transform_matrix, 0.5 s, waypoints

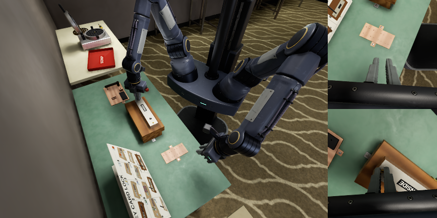R 372 -260 111, 0 0 -100, -31 95 1, 6. L 467 192 152, -3 -50 -86, -100 7 0, 13. Base. Camera 805 262 783, -51 -40 -76, -60 80 -1
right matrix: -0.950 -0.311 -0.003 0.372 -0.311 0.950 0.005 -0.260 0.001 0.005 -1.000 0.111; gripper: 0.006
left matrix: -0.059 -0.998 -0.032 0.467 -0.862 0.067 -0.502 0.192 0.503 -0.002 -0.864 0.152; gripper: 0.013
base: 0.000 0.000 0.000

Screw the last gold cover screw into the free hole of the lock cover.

right matrix: -0.657 0.754 0.001 0.371 0.754 0.657 0.004 -0.262 0.002 0.003 -1.000 0.110; gripper: 0.000
